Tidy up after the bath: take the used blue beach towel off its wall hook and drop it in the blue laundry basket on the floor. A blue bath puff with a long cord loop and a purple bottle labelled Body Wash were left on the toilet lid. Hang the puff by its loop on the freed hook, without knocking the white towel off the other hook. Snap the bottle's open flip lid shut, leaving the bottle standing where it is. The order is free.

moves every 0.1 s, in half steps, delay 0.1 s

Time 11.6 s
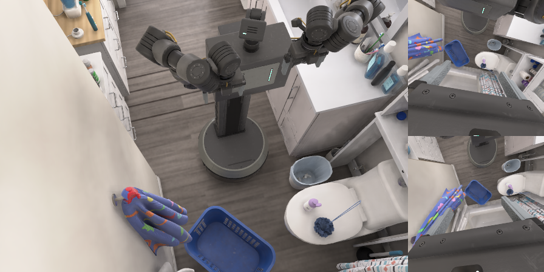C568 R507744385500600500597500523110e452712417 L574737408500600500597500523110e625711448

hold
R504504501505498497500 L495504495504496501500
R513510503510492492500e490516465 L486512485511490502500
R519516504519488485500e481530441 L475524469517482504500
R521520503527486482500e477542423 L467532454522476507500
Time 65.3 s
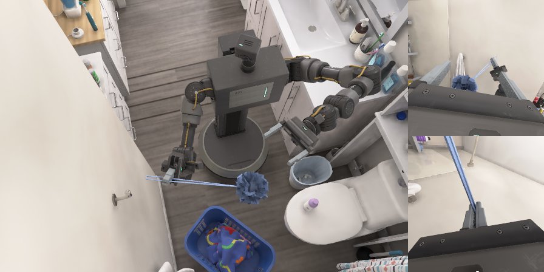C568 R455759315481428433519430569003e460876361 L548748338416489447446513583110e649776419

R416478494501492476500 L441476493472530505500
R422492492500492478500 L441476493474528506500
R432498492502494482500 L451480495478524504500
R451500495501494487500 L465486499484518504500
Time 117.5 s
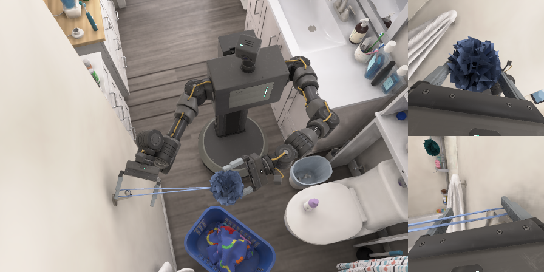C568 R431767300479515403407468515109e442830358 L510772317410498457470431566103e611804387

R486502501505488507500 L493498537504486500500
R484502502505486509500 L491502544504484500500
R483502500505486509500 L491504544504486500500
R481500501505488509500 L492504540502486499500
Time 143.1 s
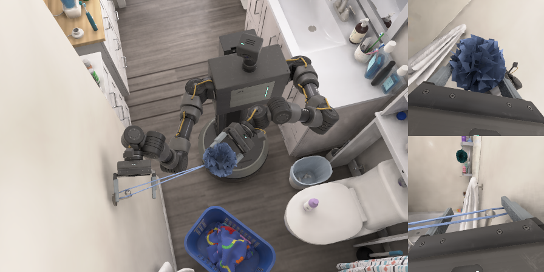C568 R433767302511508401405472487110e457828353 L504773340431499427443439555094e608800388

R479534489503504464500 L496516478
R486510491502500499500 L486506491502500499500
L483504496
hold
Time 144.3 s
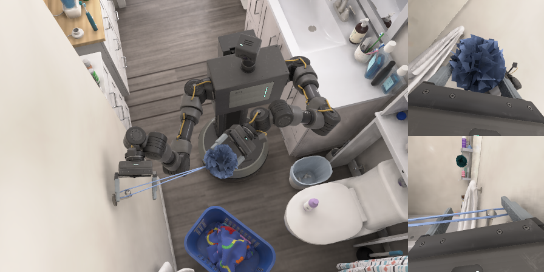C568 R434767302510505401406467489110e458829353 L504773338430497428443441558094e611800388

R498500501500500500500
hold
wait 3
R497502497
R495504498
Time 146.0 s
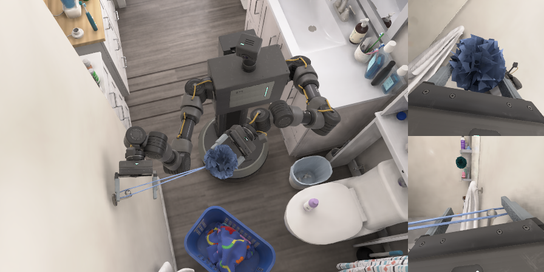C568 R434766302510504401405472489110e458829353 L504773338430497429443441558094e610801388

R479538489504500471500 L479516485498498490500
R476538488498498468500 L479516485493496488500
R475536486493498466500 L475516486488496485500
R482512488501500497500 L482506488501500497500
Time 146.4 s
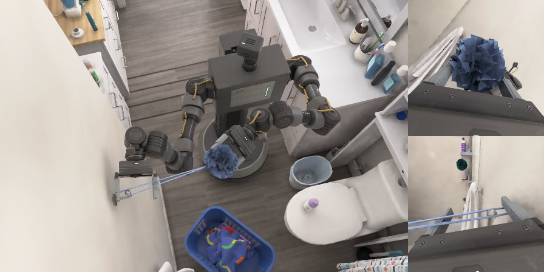C568 R434766302511501401404473489110e460829352 L504773338430495428442444560094e609801388

R482514486504500500500
hold
L481504490
hold
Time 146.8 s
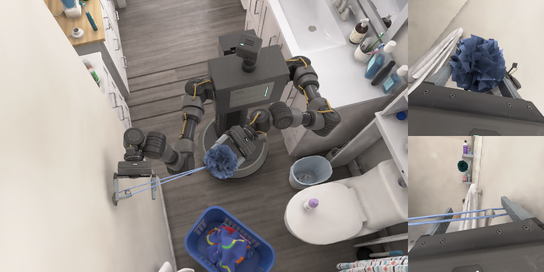C568 R433766302512499401406469489110e462828352 L504773338430495429443445560094e610802388

hold
R493510494503502497500 L486506492
R502508499504504505500 L492504497505498496500
R507506502502504506500 L497502497
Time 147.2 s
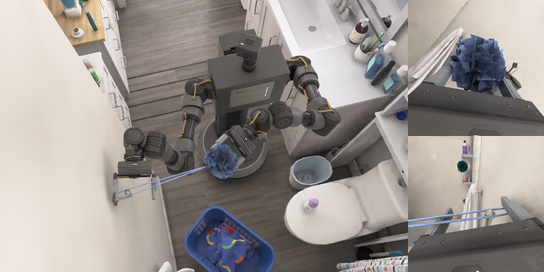C568 R433766302511500401405470489110e461828352 L504773338430495429442445560094e611802388

L497502497
hold
hold
hold
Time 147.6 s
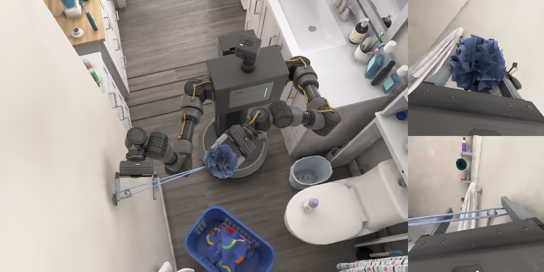C568 R434767302510501400406468490110e460830352 L504773338430496428442444560094e611801388

hold
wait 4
R500502500
R497502499502500495500 L496506495502498495500
R495506498504500488500
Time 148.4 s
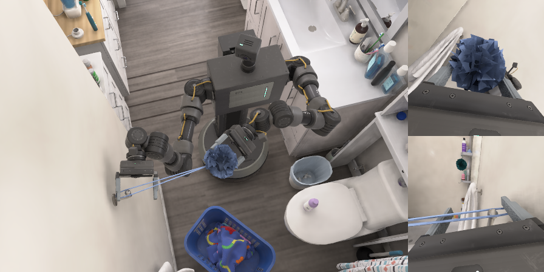C568 R434767302510501400406468490110e460830352 L504773338430496428442444560094e611801388

R490510497504498483500 L495508491
R488516496504498483500 L492510490504498494500
R486522492504500483500 L489510489
R484528491506500483500 L487512488
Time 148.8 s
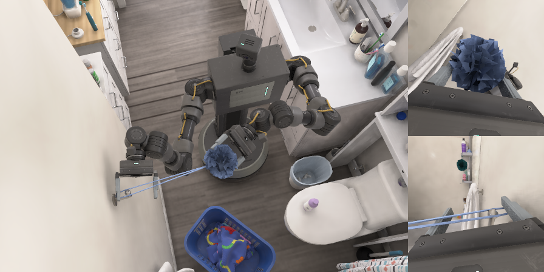C568 R434766303511501401404473489110e460829353 L504773338430496429442444560094e610801388

R483530489507500480500 L486514486
hold
hold
hold
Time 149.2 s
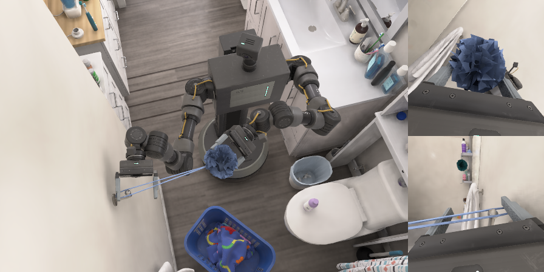C568 R434766303511501401404473489110e460829352 L504773338430496429443444560094e610802388

R483530489507500480500
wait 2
R484528491507498478500 L491510488503496492500
R486528492506496476500 L495508487
R489528494 L502510484501498491500
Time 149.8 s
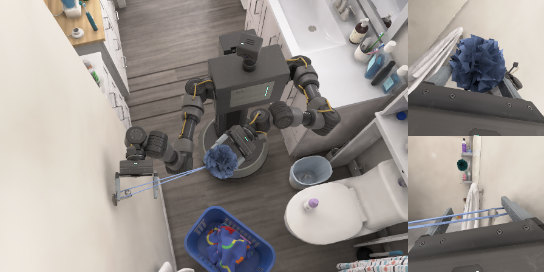C568 R434766303512501401405472488110e460829353 L504773338430496429443444560094e610802388

R491528493506498476500 L508510477
R493528494505500474500 L516512464500504494500
R493528494505500474500 L523510448499508492500
R493528494505498474500 L526510434499512492500
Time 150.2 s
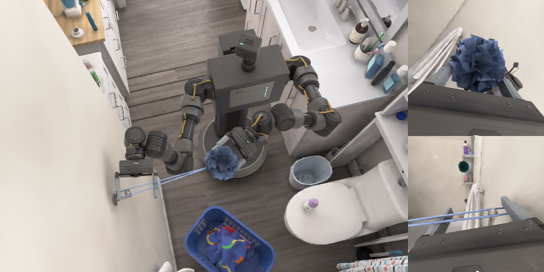C568 R434766303512499401404473488110e462829352 L506773334427495432445447564094e614805387

R495528493505498474500 L526510430498514494500
R495528493505498474500 L525512426498514494500
R496528491504496473500 L524510424498512494500
R496528491504496473500 L523510422498512494500
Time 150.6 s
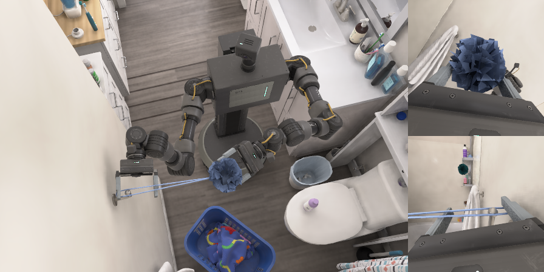C568 R434766304512496401404473490110e463830352 L508773324419494442453450572094e615809386

R498528490 L522510425499512496500
R498528490507494474500 L518512441
L517510466501496497500
R496528489 L514510480
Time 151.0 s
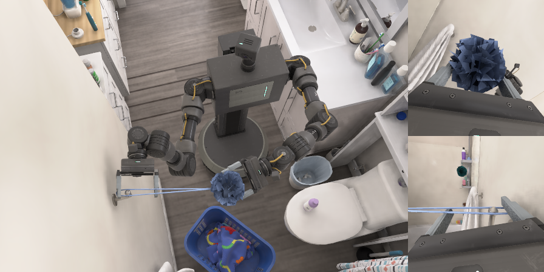C568 R435766305510493401404473492110e464831352 L510773314412493453462452579094e610809385

hold
hold
R489530487508494471500 L498512479502494495500
R480532486 L484514481502496495500
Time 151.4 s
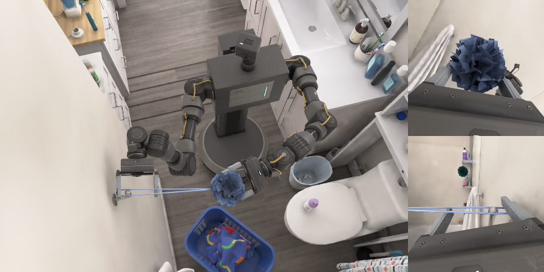C568 R435766305511493401404473491110e464831352 L510773314412492453461453579094e610809385

R470536484508496471500 L469516486
R463538482 L455516496502494493500
R460538479505496470500 L448516516501488491500
R458538475503498469500 L444518537499480492500
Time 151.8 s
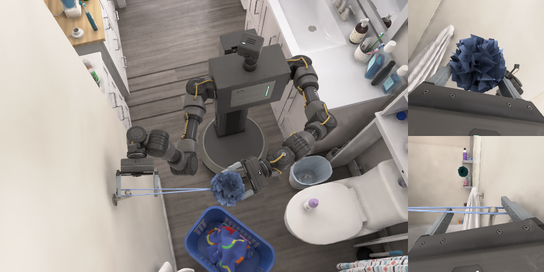C568 R435766305512493401404474490110e464830352 L510773314413492452461453579094e607808385

R457538472502500467500 L439520554498474490500
R456538470502504467500 L434520558498474490500
R457538467502508467500 L433520558498474490500
R459538467500508468500 L432518557498474488500
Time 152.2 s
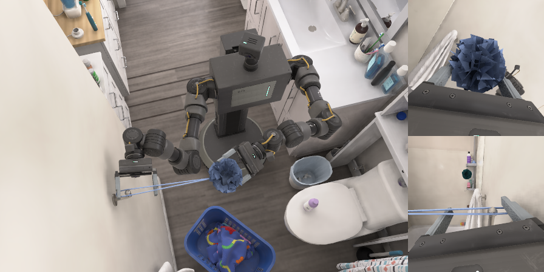C568 R434766305517489402404474486110e467827352 L508773327422490438448455572094e612808386

R463538465501508470500 L430518553499474487500
R465538464503508469500 L433514548500476489500
R468540467 L443514520501486491500
R467542470508504476500
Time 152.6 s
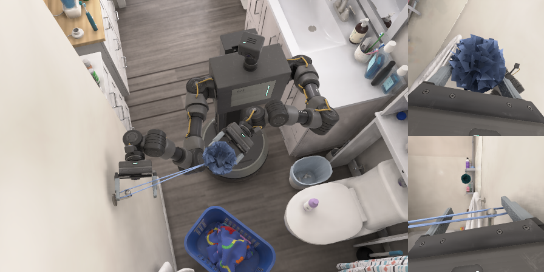C568 R434765303515483403403478489110e474824352 L502773343437490423432458561094e604799388

R468542472
L463516476
hold
R473540474 L468514478502502495500
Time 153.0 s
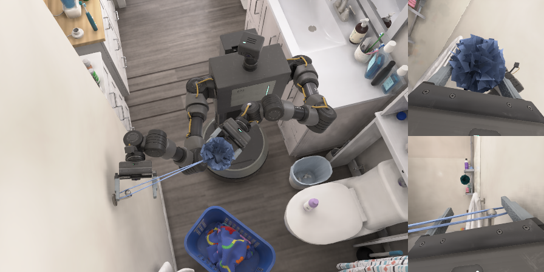C568 R434765303514483402403479490110e474825352 L501773344438490422432459560094e604799388

R480538476 L478512483502500495500
R488536479 L491510482
R493532483507500480500 L504510481
R496530484505498479500 L514510471499504496500
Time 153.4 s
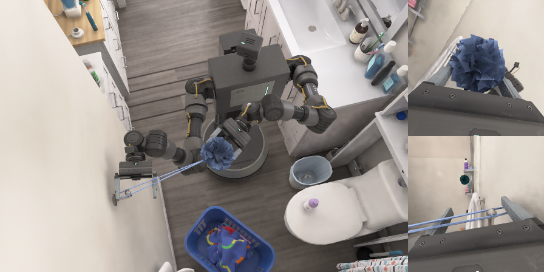C568 R434765303514483402403479490110e474825351 L501773344438490422432459560094e605799388

R499530486502498478500 L524508456496508495500
R499530486501498476500 L531506441493512494500
R501528487501496476500 L534508433492514497500
R501528487501494474500 L535508429492516497500
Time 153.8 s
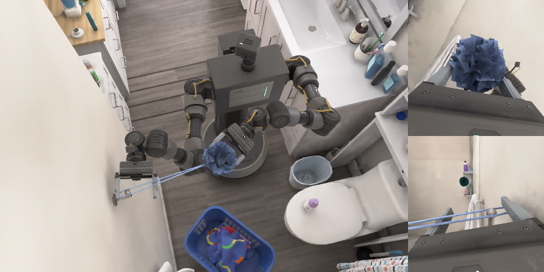C568 R434765303512480403403478492110e477825351 L504773338432489428435463567094e612803387

R503528486501492474500 L535510424492516497500
R503528486502490471500 L533508425493516498500
R503526486502488471500 L532510423493514498500
L530510433493510498500
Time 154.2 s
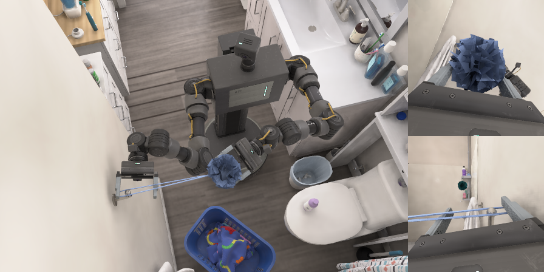C568 R434764304509474404403478497110e484823352 L508773327422486439445469578094e617809386

R505526485507482469500 L525512454
R504526483 L521512472500498500500
hold
R502526484 L520512479
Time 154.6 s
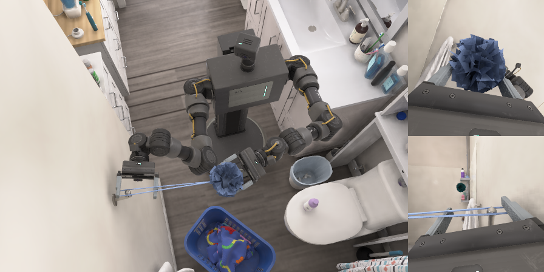C568 R434764304507472404403478499110e487822352 L509773321418485445450472582094e616811385

R502528484 L517508478502496499500
R495532481510480464500 L505492481505496492500
R487536477512478459500 L491478482507496484500
R477538475513480461500 L475486486508496486500
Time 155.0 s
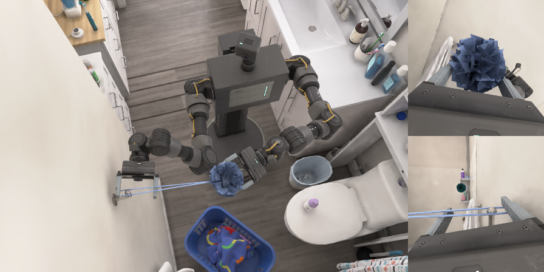C568 R434764304507471404402480498110e487821352 L509770321417488445449473582094e615809386

R470542473 L461510489506496493500
R469542469 L457526500504492499500
R468542467 L450532515502486499500
R465542464 L447536523502484499500
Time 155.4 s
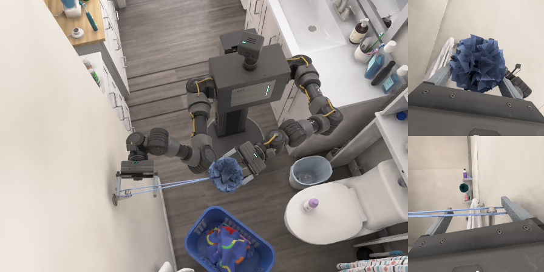C568 R434764305511472405402483493110e483821352 L509768324420489441445473579094e612803387

L446538521503486497500
R464542462514500469500 L451534500507494497500
R462544463520502469500 L456528476513502495500
R461546466521502470500 L463520444517514493500
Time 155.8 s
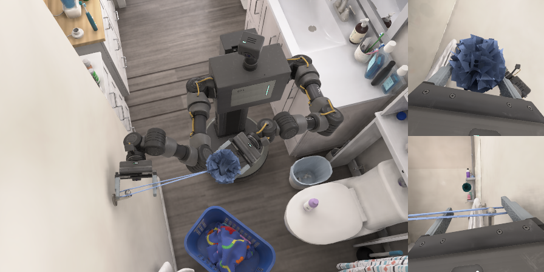C568 R434764305515473405402481490110e481820352 L507770331426486434439471574094e613804387

R460546468520500469500 L466514419516522492500
R459546473518496469500 L466514406514526492500
R462546474518490469500 L463516411512524493500
R469544476 L471516436
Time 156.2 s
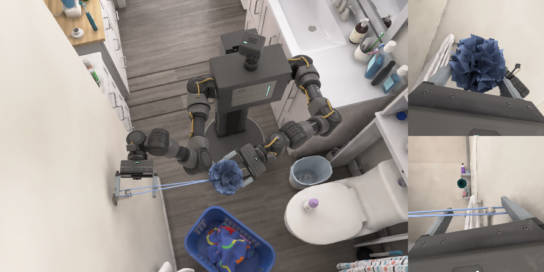C568 R433765304508479403402480496110e477824351 L509768320416492446451467581094e610804387

R480540476513484467500 L483516462507502495500
R491538476 L498518477505494496500
R499536475510484470500 L507518484506490498500
R499536475512484470500 L505524507506484500500
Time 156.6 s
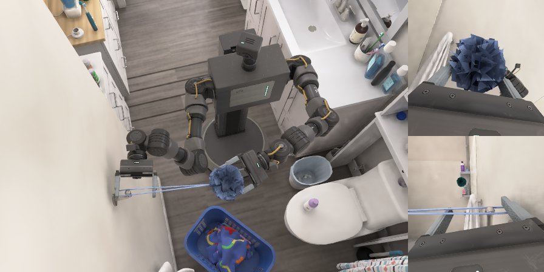C568 R433765305509480402402480495110e475827351 L509768317414493449454466582094e609804387

R501536474514486471500 L501528530510476503500
R502536471516492470500 L497532546510472503500e532496505
R503534469518498469500 L492532557510470503500
R503534469519502467500 L485530560508472503500
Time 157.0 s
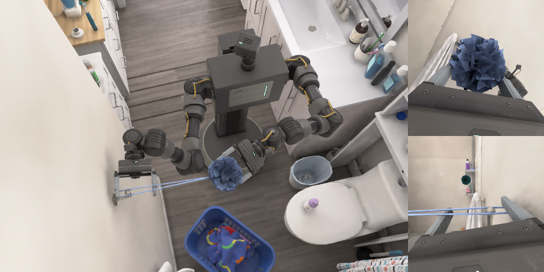C568 R433765305516483403403478488110e473826352 L508771327423492437444461573094e615805386

R500534468519502467500 L481526557508476503500
R494536468 L476522533506486500500
R484538465517506466500 L473520502505498496500
R477542462 L469522480505508496500
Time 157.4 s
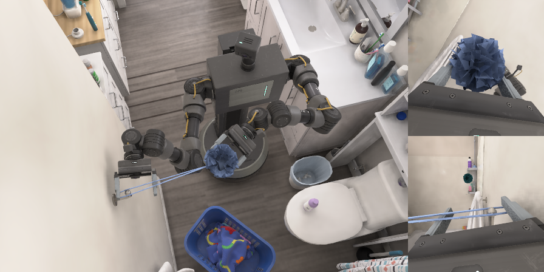C568 R434765305519485403404478485110e472826351 L505772338434491425434457562093e612801388

R468544461517510467500 L460522468505512496500
R466546462519510467500 L463518450507518495500
R463548465521508466500 L466516429509526495500
R461548470521504466500 L467516414509532496500
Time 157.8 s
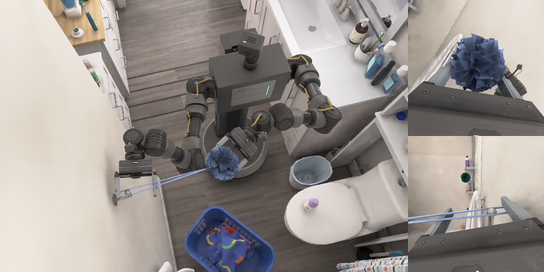C568 R434765304512487402403478491110e470827351 L507772333429494430439457566093e611802388

R460548475522496468500 L464518407509534496500
R460548479521490466500 L457520407509532496500
R459548482519488467500 L454522415509530496500
L449524440507520495500
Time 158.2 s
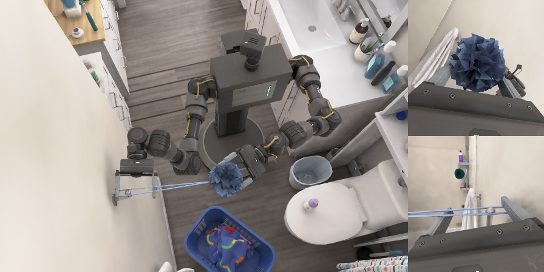C568 R433766304507492401403476495110e464830352 L509772318416496446454453575094e607804386

L446522467
R462546478513486463500
hold
hold
